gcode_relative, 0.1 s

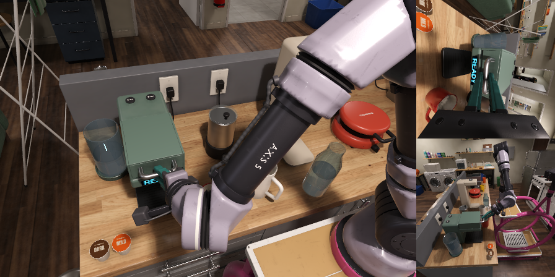R 494 360 1151, 82 17 -54, 55 0 84, 12. Camera 115 397 1661, 64 -26 -72, -32 -95 5

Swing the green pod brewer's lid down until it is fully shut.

G91 G1 X0.0 Y0.0 Z0.0 A0.0 B0.0 C0.0 S31.6
